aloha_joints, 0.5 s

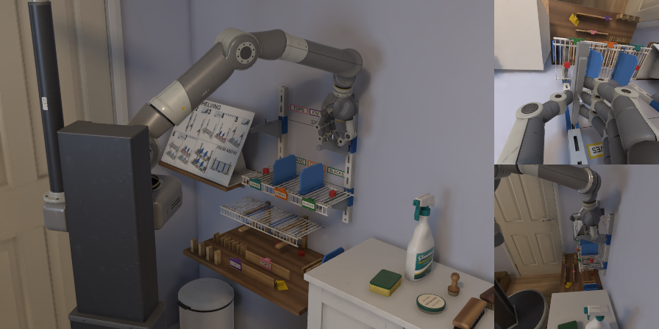R joints 50 46 6 62 -13 81 -133, 600 -471 510, 23 11 -97, 46 87 20, 8, tips 0 -17 175, 30 15 177, 0 14 177, -30 14 177. Torso joints 929. Base. Camera -1366 -697 1131, 91 25 -34, 26 -97 0
[0.867, 0.800, 0.107, 1.075, -0.228, 1.408, -2.324, 0.05, 0.000, -0.017, 0.175, 0.030, 0.015, 0.177, 0.000, 0.014, 0.177, -0.030, 0.014, 0.177, 0.929, 0.000, 0.000, 0.000]

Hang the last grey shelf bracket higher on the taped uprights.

[0.855, 0.852, 0.104, 0.995, -0.243, 1.440, -2.325, 0.00, 0.000, 0.012, 0.160, 0.030, -0.002, 0.170, 0.000, -0.001, 0.170, -0.030, -0.001, 0.171, 0.929, 0.000, 0.000, 0.000]
